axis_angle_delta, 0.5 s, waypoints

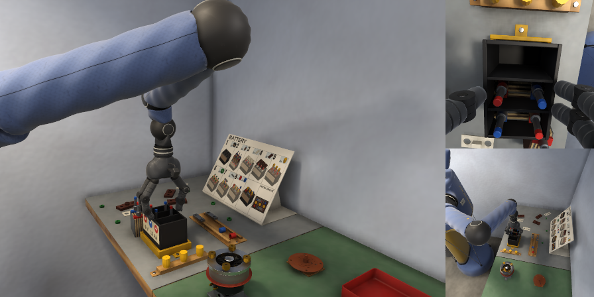R 604 -272 124, -1 1 -100, -96 29 1, 81, tips 0 -52 176, 15 51 178, -15 52 178. Base. Camera -54 -1042 558, 76 61 -23, 63 -78 1

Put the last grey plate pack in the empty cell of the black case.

position: 0.0 0.0 0.6; rotation: -0.01 -0.99 -0.11 0.1; gripper: 9.1; thumb: 0.0 -0.5 0.0; index: 0.0 0.6 0.0; middle: 0.0 0.5 0.0
base: 0.0 0.0 0.0
